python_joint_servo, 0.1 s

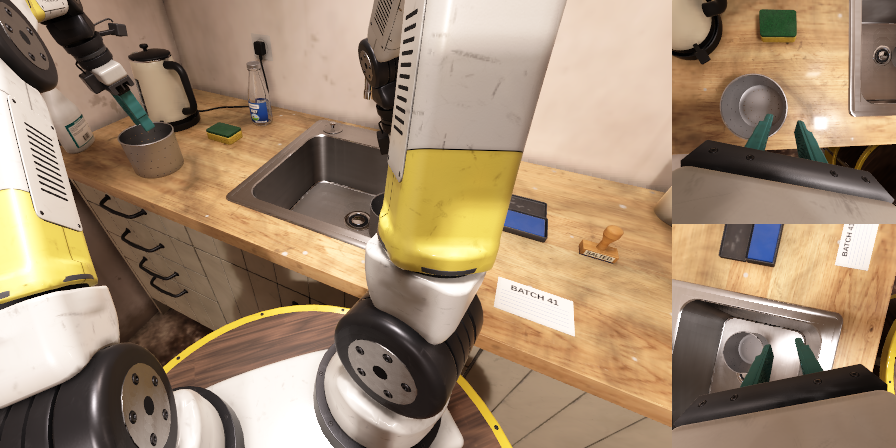R joints -33 9 -52 126 -26 49 109, 410 -348 1012, -9 -28 -96, -94 34 -1, 39. L joints 4 49 0 46 4 78 -64, 786 182 1067, 12 -21 -97, -86 -51 0, 39. Camera -57 -27 1408, 70 -23 -68, -32 -95 0
right.servo_j([-0.580, 0.150, -0.902, 2.198, -0.448, 0.852, 1.909])
right.gripper.move(0.039)
left.servo_j([0.065, 0.855, -0.004, 0.799, 0.062, 1.365, -1.123])
left.gripper.move(0.039)

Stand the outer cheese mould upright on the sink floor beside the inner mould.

right.servo_j([-0.585, 0.114, -0.903, 2.196, -0.453, 0.883, 1.908])
left.servo_j([0.041, 0.866, -0.019, 0.773, 0.040, 1.393, -1.104])
